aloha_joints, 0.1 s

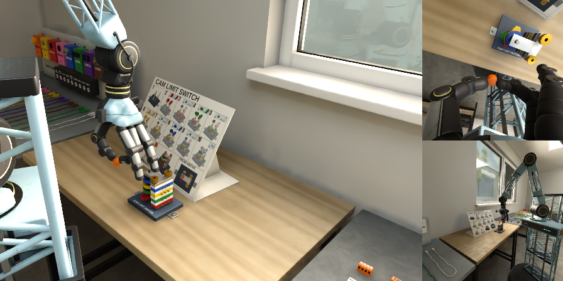R joints 30 12 -25 141 8 35 79, 277 -290 160, -7 9 -99, -77 -63 0, 14, tips 0 -21 158, 30 99 175, 0 17 160, -30 95 176. Torso joints 550. Camera -610 -166 636, 83 -37 -43, -39 -92 3
[0.527, 0.215, -0.429, 2.456, 0.146, 0.608, 1.377, 0.09, 0.000, -0.021, 0.158, 0.030, 0.099, 0.175, 0.000, 0.017, 0.160, -0.030, 0.095, 0.176, 0.550]

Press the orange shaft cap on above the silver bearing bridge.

[0.609, 0.264, -0.389, 2.344, 0.068, 0.660, 1.032, 0.00, 0.000, -0.014, 0.155, 0.030, 0.097, 0.176, 0.000, 0.007, 0.155, -0.030, 0.094, 0.176, 0.550]
